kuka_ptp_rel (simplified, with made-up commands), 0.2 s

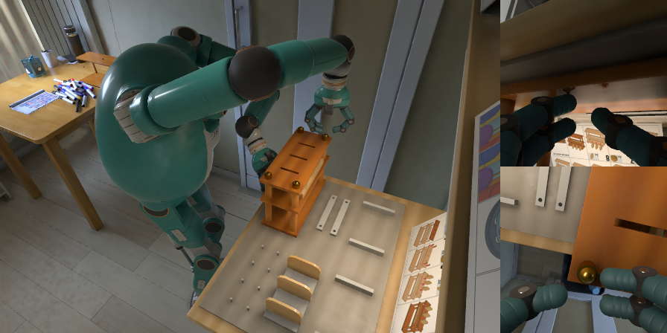R joints 122 50 -103 89 -60 76 66, 485 -104 212, 0 2 -100, -98 18 0, 24, tips 0 -21 130, 12 20 131, -12 19 131. L joints 74 20 -84 115 -164 62 160, 360 -185 43, 47 -64 -61, 80 60 0, 12, tips 0 15 145, 12 -14 147, -12 -14 147. Torso joints 482. Base. Camera 323 -867 753, -6 75 -66, 100 4 -5

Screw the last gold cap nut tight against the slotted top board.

R: PTP_REL {A1 -1.19, A2 0.35, A3 3.01, A4 0.97, A5 -1.25, A6 1.80, A7 -22.44}
R: GRIP(23.3)
L: PTP_REL {A1 -0.29, A2 -0.06, A3 -0.16, A4 -0.23, A5 -0.06, A6 -0.28, A7 0.06}
L: GRIP(15.8)
SET_torso({t1 1.2})
